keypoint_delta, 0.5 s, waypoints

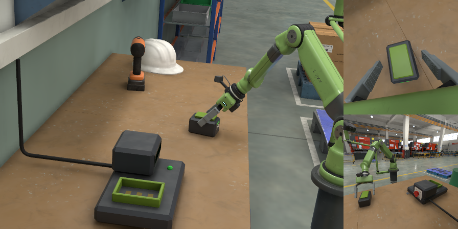R 178 682 1693, -61 76 22, 34 0 94, 104. Camera 744, 3 37 93, 100 -7 0

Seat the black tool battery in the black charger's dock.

R494514503513500536486499463
